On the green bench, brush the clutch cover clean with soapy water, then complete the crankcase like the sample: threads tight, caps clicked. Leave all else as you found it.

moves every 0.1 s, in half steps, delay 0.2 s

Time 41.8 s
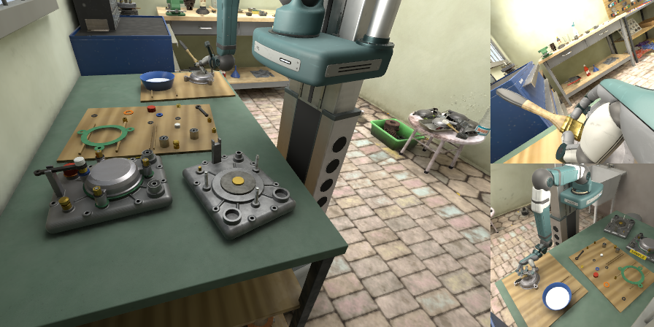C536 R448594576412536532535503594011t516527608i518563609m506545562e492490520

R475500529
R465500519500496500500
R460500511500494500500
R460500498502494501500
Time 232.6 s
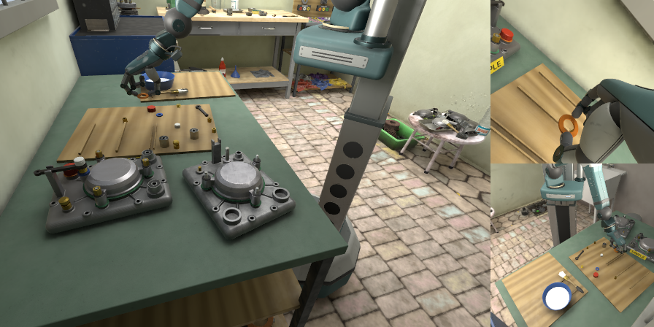C536 R429583439495600499403495476017t517524607i517567609m506545563e508461464

R582500419501480498500
R588500426500480500500
R597500437500482500500
R602500447500482500500
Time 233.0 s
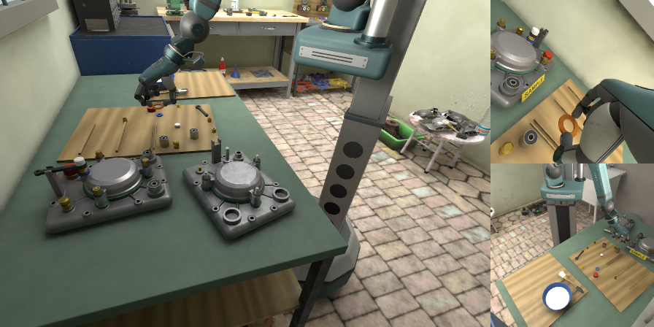C536 R444583423496600499407495463017t517524607i517567609m506545563e513457455

R605500455500482500500
R607500456500482500500
R607500456499480497500
R607502458501480498500
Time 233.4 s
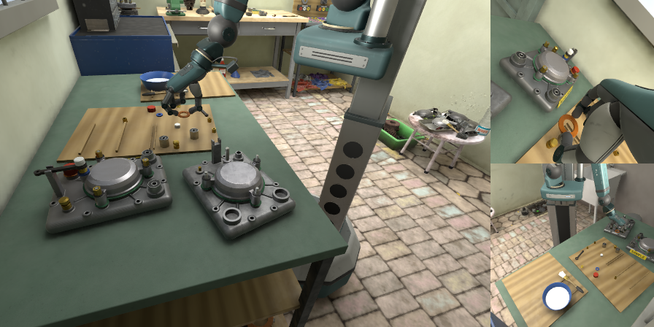C536 R465583413495600498413495451017t517524607i517567609m506545563e521452449

R605500457501478498500t499507496
R604504459500478500500
R595518462498480499500
R579536469499482497500
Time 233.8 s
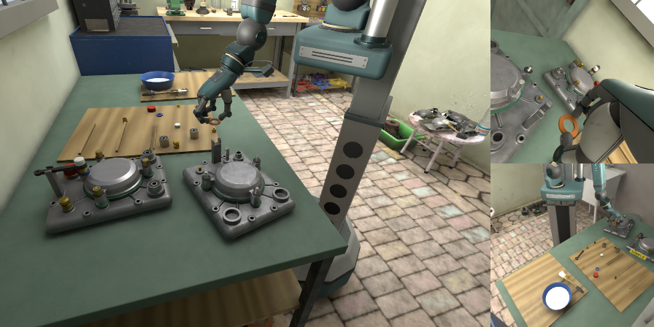C536 R486583405496600498421496439017t517525607i517567609m506545563e528448443

R552554478501488498500
R528564487
R513558494500498500500
R505544498
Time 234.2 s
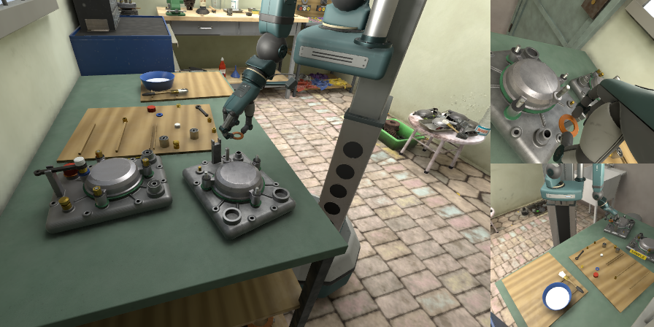C536 R500591400497600497428496431016t517525607i517567609m506545563e531452435

R503524499
hold
R500500500500500500500
hold
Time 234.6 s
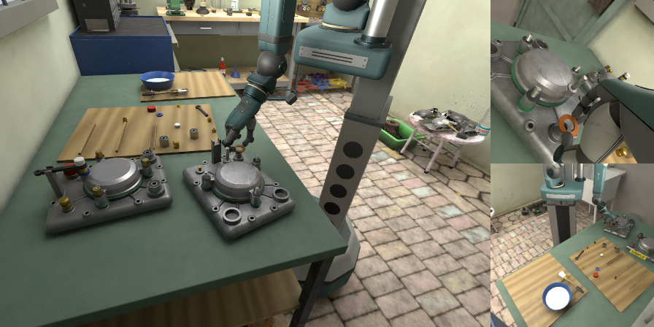C536 R501599399497600497429496430016t517525607i517567609m506545563e527460430

R500500500
R500506500
R498512499
R498514499
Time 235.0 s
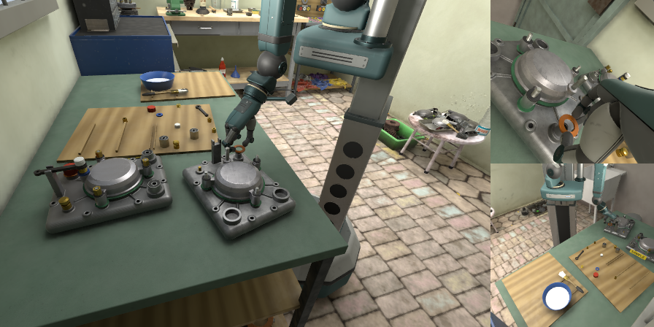C536 R501599399497600497429496430016t517525607i517567609m506545563e527460430

R500512500
R500508500
R500506500
Rt498506497
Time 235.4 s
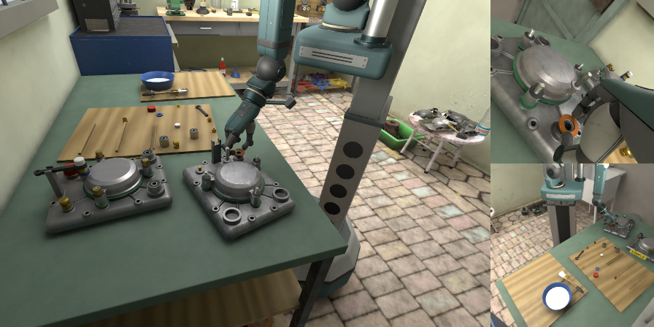C536 R501602399497600497429496430016t517525607i517567609m506545563e526463429

hold
hold
R499506502
R499510502
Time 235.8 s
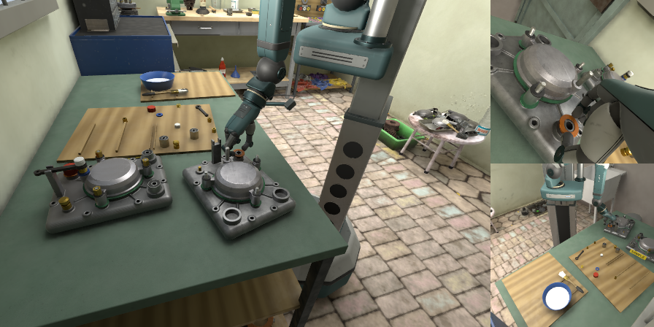C536 R501603399497600497429496430016t516525607i517568609m506545563e525463428

R500514500
R500512500
R500508500
hold
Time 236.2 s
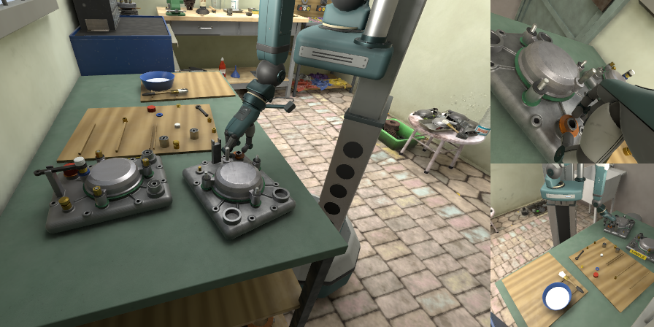C536 R501605399497600497429496430016t516525607i517568609m506545563e525465428

hold
Rt500504498i502492497
Rt500502499i501497499
Rt500499500i500501500
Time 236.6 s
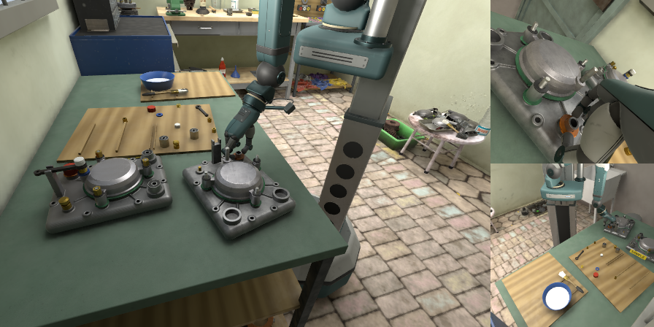C536 R501605399497600497429496430016t516525607i517568609m506545563e524466427

Rt499496500i499503500
Rt499494501i499506500
Rt500494500i499508499m500499505
Rm500498507
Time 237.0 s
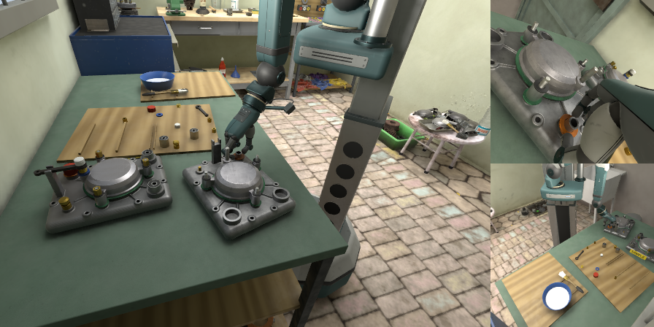C536 R501605399497600497429496430020t516523607i517569609m506545563e524466427

Rm500498508
R500498500i500500499m500500506
R500490500m500501504
R501480503
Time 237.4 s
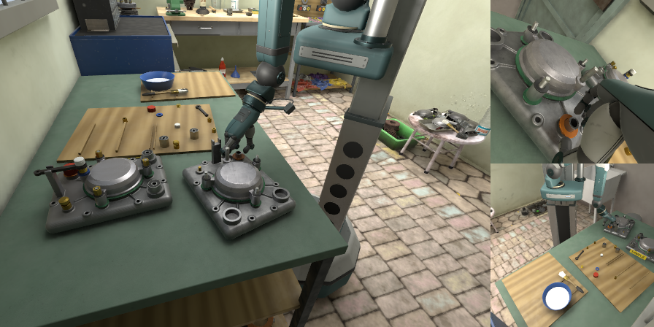C536 R501605399497600497429496430027t516518607i516576608m506543571e524466427

R501468509500502500500t500501500
R501462515m500500501
R501466520500504500500
R502478518
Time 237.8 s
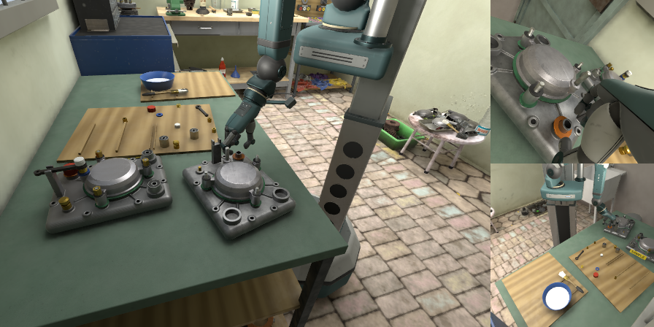C536 R501601400497600497428496431027t516518607i516575608m506544574e526463429

R502490511500502500500
hold
hold
hold
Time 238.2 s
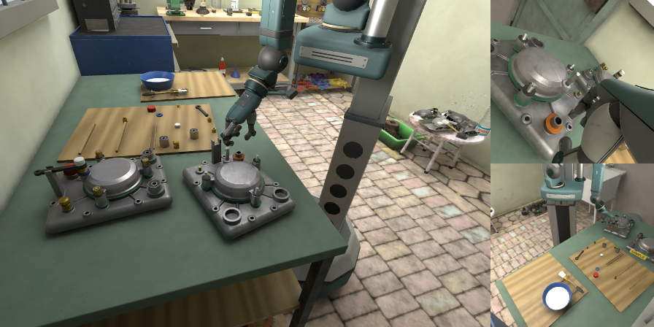C536 R501597403497600497427495432026t516518607i516575607m506544574e527458432

Rt500499501i500501502m500500501
Rt501495508i500507510m499501511
Rt503485515i501519516m498514534
Rt499476515i505525513m499537546
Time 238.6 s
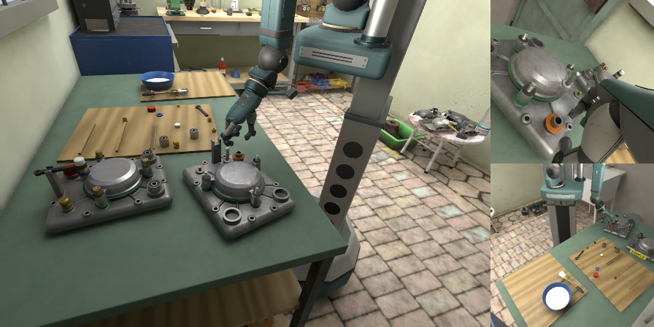C536 R501597403497600497427495432027t516518607i516576609m506543575e527458432

Rt499476508i507520506m501557537
Rt498485502m500544517
Rt499494500i504504500m502533503
Rt499497500m501530497
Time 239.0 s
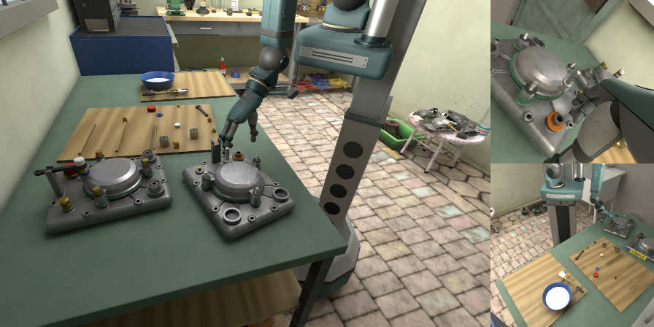C536 R502597404497600497427495432085t516493624i521604624m505581625e527458432

Rm502530495
R493494491t500504501i500496501m501513497
R493482491t500513501i500488501m500497498
R493466491t500515501i500487501m500493498
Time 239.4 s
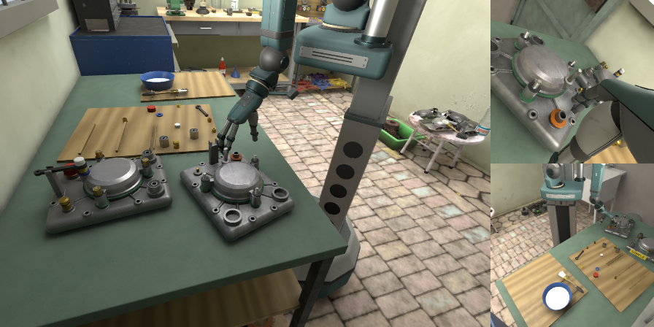C536 R502597404497600497427496432096t515488623i524606624m507601627e527458432

R492440499t500512500i500488500m499491499
R489412507500502500500t500511500i500489500m500489500
R471420528502508501500t500512500i500489500m500488500
R443450552504516501500t500512500i500488500m500488500
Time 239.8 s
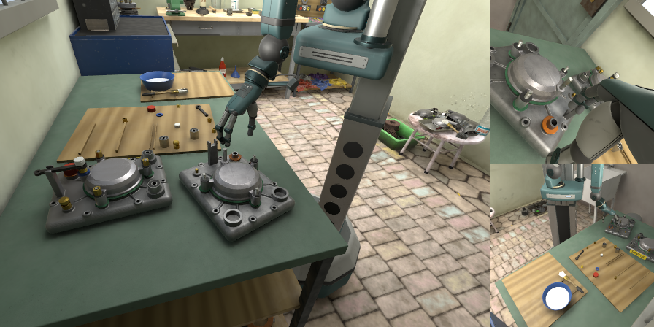C536 R500588403496600497427495432072t516504625i524590625m506592625e530452435

R422482570506520500500t500510500i500488500m500488500
R413494575506520500500t500500499i500499500m500499500
R412498579508520501500t500498500i500498500m500499500
R411500581506520500500t500503500i500497500m500496500
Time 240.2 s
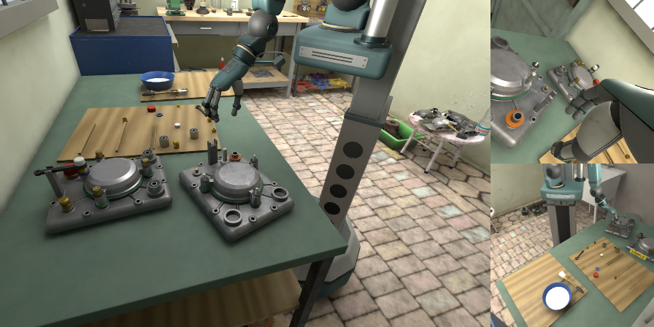C536 R489579414496600500420497441044t516517625i524576626m507577625e533443447

R412508579506518502500t500504500m500495500
R415520576506516502500t500505500m500496500
R434546559506512500500t500504499i500497499m500498499
R460574539504508499500t499500500i500499500m500499500
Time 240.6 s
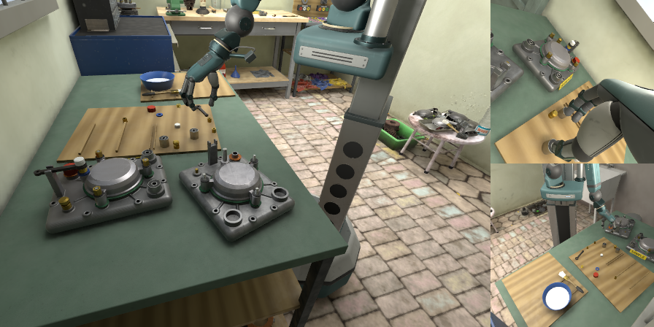C536 R471580429496600505412499452040t516519624i524573626m507574625e526444455

R482578521t499501500
R492562510i500501500
R499534504499500502500
hold
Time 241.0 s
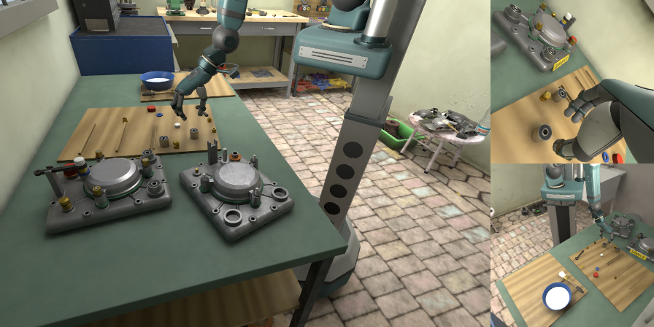C536 R464594436497600508410501456037t515520624i524572625m506573625e514455457

hold
hold
R504510495
R506522489500498500500
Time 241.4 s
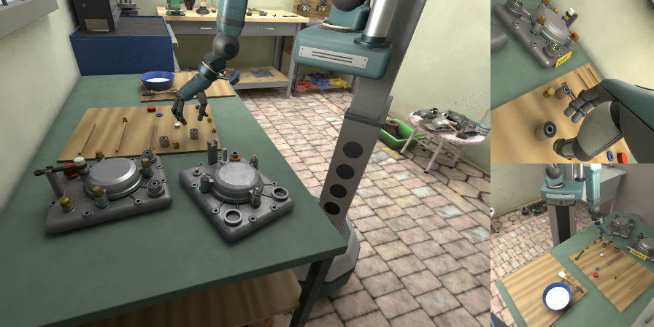C536 R464597436496600508410500456037t515521624i524573625m506573625e512459456

R506532489500496500500
R505534491
R506530496
R503522499
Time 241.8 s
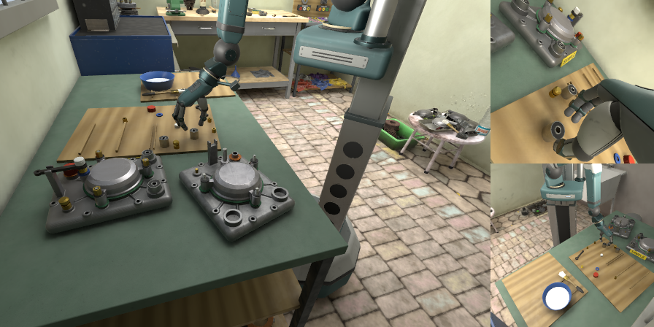C536 R465601435496600508411500455037t515521624i524573625m506573625e510462454

R500512500
hold
hold
hold
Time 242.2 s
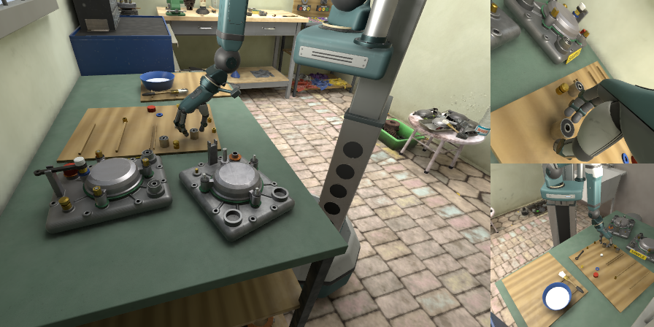C536 R465605434496600507411500455037t515521624i524573625m506573625e508466453

Rt500505500i500496500m500495500
hold
Ri500496500m500495500
Rt500504500i500496500m500495500
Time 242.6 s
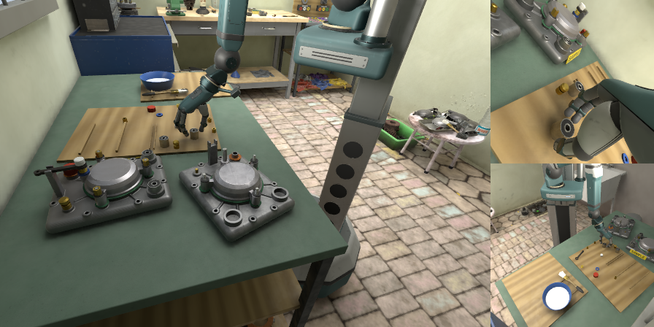C536 R465605434496600507411500455032t515523624i524571625m506570626e508466453

Rt500504500i500496500m500495500
Rt500504500i500496500m500495500
Rt500499500i500496500m500500499
Rt500504499i500499500m500497499
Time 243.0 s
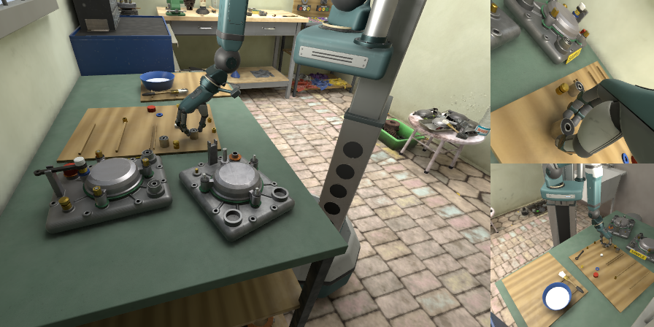C536 R465605434496600507411500455024t515527624i524566625m506565626e508466453

Rt501514496i499496498m500494497
Rt502522493i498492497m499490496
R500494500
R500480500i499491497m499490496
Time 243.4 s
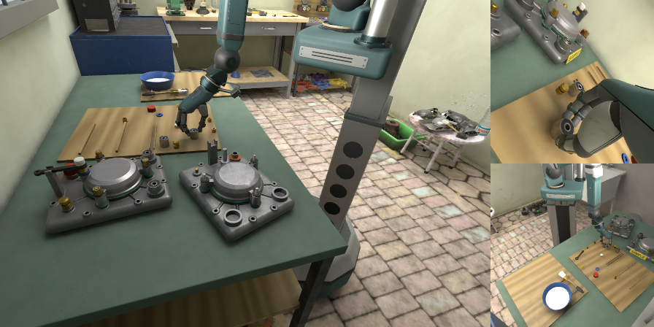C536 R465605434496600507411500455021t515528624i524565625m507564625e508466453

R500470500t502519494i499490497
R500466500
R500474500t502521493i498489497
hold
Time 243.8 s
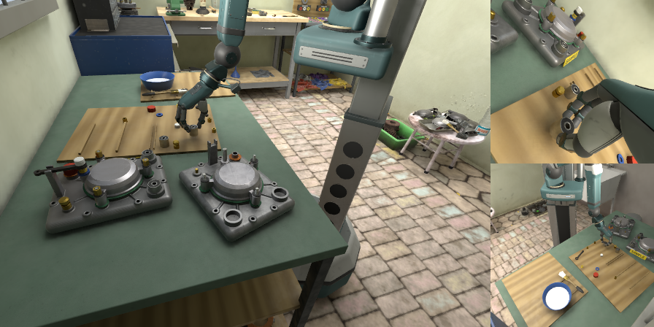C536 R465601434496600507411500455019t515530624i524565625m506562625e509463454

hold
hold
R500482500
R502460501
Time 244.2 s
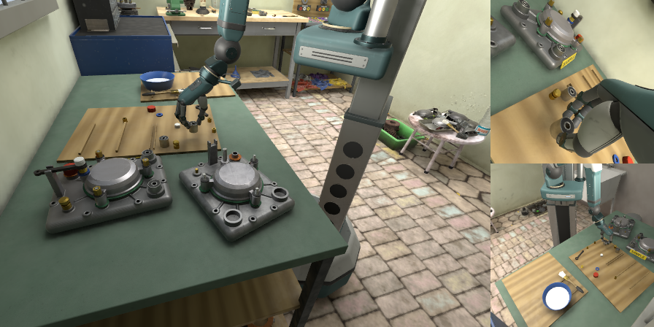C536 R465599434496600507411500455019t515530624i524566625m505562625e511461454

R502428501
R501406496500498500500
R505404474500494500500
R511420446500488500500
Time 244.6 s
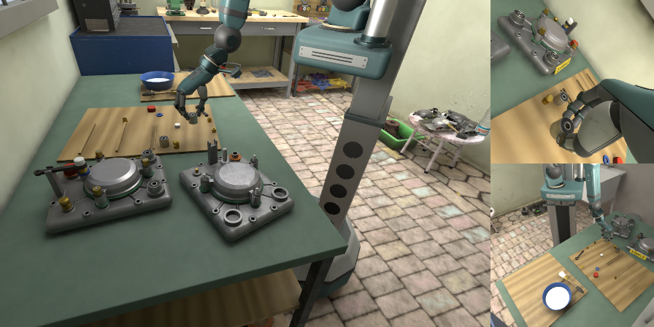C536 R465589434496600507411500455019t515530624i524566625m505562625e515454456

R515454416500480500500
R517482393500476500500
R520498384500476500500
R523500383500476500500
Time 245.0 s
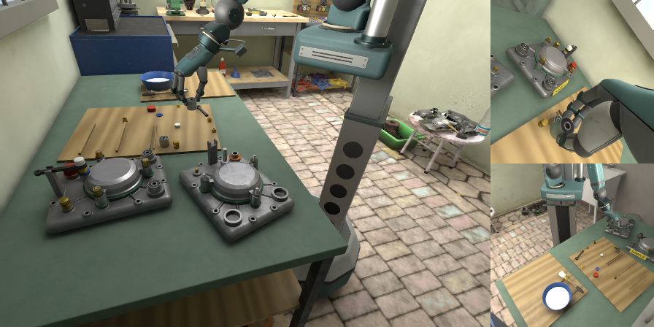C536 R467575422495600507416500446019t515530624i524566625m505562625e527443455

R525500384500476500500t501520493i498488496
R529500383500476500500
R537500386498478499500
R546500389498478499500
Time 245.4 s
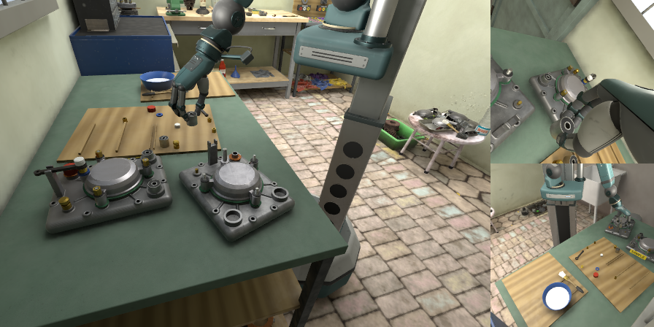C536 R471575398494600507427500432019t515530624i524565625m505562625e529446445

R555500394498478499500
R561500396500476500500
R564500398500476500500
R564498398498478499500
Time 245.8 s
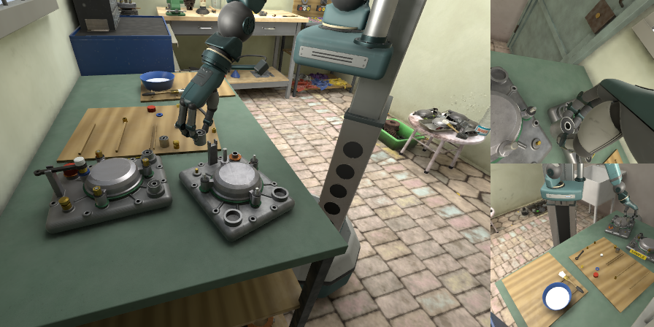C536 R480575376493600506439500421019t515530624i524565625m505562625e533450435

R563502402498480499500
R562508405498482499500
R552530421498484499500
R538550441498488499500
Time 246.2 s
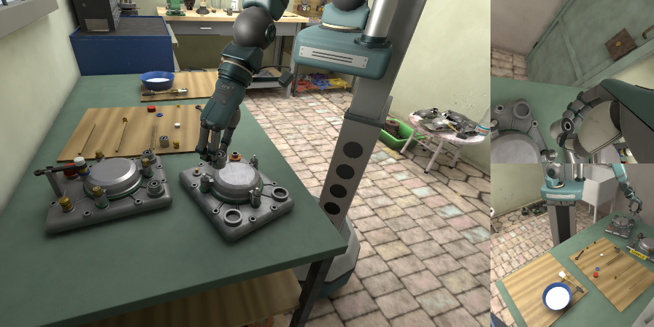C536 R492575356493600505452501413019t515530624i524565625m505562625e539453426

R522564468
R509566486
R503558497
R502546501
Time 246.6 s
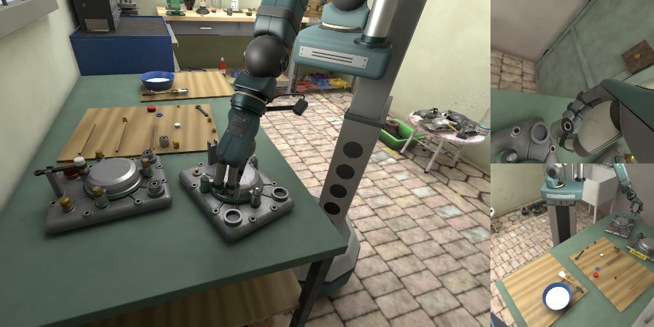C536 R499586345493600504458500409019t515530624i524565625m505562625e540462418

R502526501499498502500
hold
hold
hold
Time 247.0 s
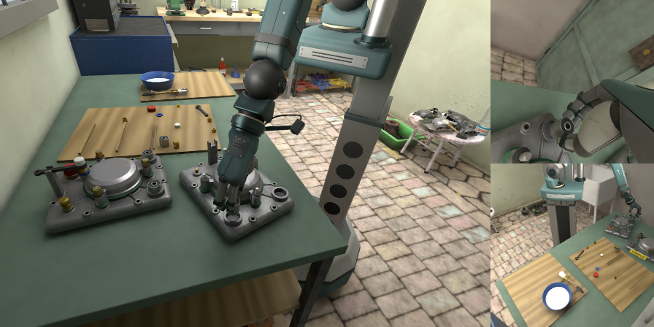C536 R499594345492600504458500409019t515530624i524565625m505562625e538469414

R501504496
R502510494
R502514494
R501512498
